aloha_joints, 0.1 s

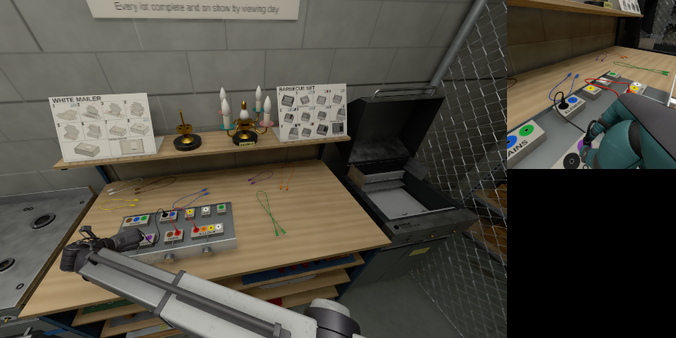R joints -58 85 257 -49 -89 146, 592 556 108, 55 17 -82, 30 -96 0, 0, tips 15 41 122, 16 62 122, 7 32 71, -8 28 64, -17 31 56. Torso joints 692. Base. Camera 38 153 825, 77 -18 -61, -23 -97 0
[-1.012, 1.478, 0.257, -0.854, -1.558, 2.541, 0.00, 0.015, 0.041, 0.122, 0.016, 0.062, 0.122, 0.007, 0.032, 0.071, -0.008, 0.028, 0.064, -0.017, 0.031, 0.056, 0.692, 0.000, 0.000, 0.000]

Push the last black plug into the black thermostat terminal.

[-1.013, 1.475, 0.256, -0.853, -1.556, 2.540, 0.00, 0.016, 0.053, 0.117, 0.018, 0.050, 0.119, 0.007, 0.032, 0.071, -0.008, 0.028, 0.063, -0.016, 0.031, 0.058, 0.692, 0.000, 0.000, 0.000]
